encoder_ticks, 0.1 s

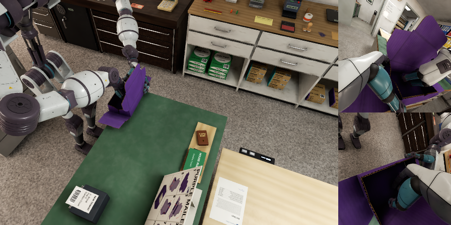R joints 88 38 -109 117 54 -49 -35, 535 -18 876, 55 -16 -82, -37 83 -41, 37, tips 22 29 153, 30 86 154, 6 87 155. L joints 46 63 -82 114 111 9 15, 501 93 875, -2 -89 -45, -100 1 1, 119, tips 21 18 148, 29 -139 146, 6 -136 151. Torso joints 553. Base. Camera 1019 -703 1879, -19 56 -81, 93 36 3
3049,2477,804,3383,2662,1492,1650,37,22,29,153,30,86,154,6,87,155,2576,2765,1111,3347,3310,2146,2217,119,21,18,148,29,-139,146,6,-136,151,553,0,0,2048

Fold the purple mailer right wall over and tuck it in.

3051,2487,811,3396,2665,1490,1661,44,22,29,153,31,98,156,6,88,155,2586,2764,1106,3346,3319,2136,2215,119,21,3,151,29,-131,149,6,-121,153,553,0,0,2048
